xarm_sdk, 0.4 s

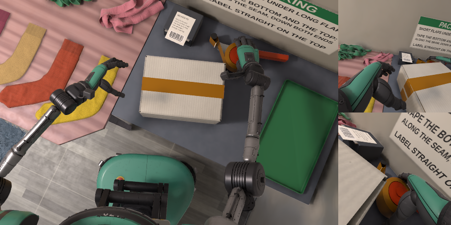R 635 -354 33, 11 7 -99, 99 7 12, 96, tips 15 -23 117, 21 118 116, 4 117 119, -12 118 116, -28 114 95. L 492 53 163, 1 -71 -70, -100 -2 0, 90, tips 14 6 124, 21 -99 125, 4 -99 125, -13 -100 122, -28 -98 106. Base. Camera 269 -131 1199, 12 2 -99, 8 -100 -1
right.set_servo_cartesian([634.8, -353.9, 32.6, 173.3, -3.7, 94.6])
right.set_gripper_position(850)
right.move_thumb(14.9, -22.9, 117.5)
right.move_index(20.9, 118.1, 116.5)
right.move_middle(4.2, 116.9, 118.9)
right.move_ring(-12.1, 117.7, 115.7)
right.move_little(-28.4, 113.7, 95.4)
left.set_servo_cartesian([492.5, 53.1, 163.0, 179.6, -45.4, -88.6])
left.set_gripper_position(793)
left.move_thumb(14.5, 5.5, 124.0)
left.move_index(21.1, -99.1, 125.3)
left.move_middle(3.9, -98.9, 125.3)
left.move_ring(-12.8, -99.9, 121.9)
left.move_little(-27.6, -98.2, 105.6)
base.move(0.0, 0.0, 0.0)

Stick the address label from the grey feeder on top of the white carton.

right.set_servo_cartesian([634.4, -353.9, 47.4, 173.3, -3.7, 94.6])
right.move_thumb(15.0, -23.1, 117.3)
right.move_index(20.9, 115.9, 117.8)
right.move_middle(4.2, 117.3, 118.4)
right.move_ring(-12.2, 117.6, 115.7)
right.move_little(-28.6, 114.6, 95.0)
left.set_servo_cartesian([492.4, 53.2, 163.1, 179.7, -45.4, -88.6])
left.set_gripper_position(788)
left.move_thumb(14.6, 5.4, 124.1)
left.move_index(21.0, -99.0, 125.4)
left.move_middle(4.0, -99.0, 125.1)
left.move_ring(-12.7, -99.7, 122.1)
left.move_little(-27.9, -99.4, 105.3)
base.move(0.1, 0.0, 0.0)
